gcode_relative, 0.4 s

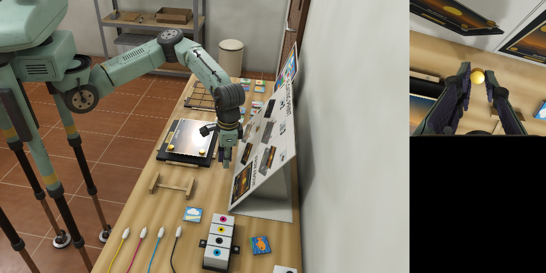R 703 -184 65, 0 0 -100, -1 -100 0, 20. Base. Camera 562 -920 757, 7 78 -62, 100 -9 1

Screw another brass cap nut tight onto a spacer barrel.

G91 G1 X-5.1 Y57.6 Z27.7 A0.0 B0.3 C24.6 S11.9
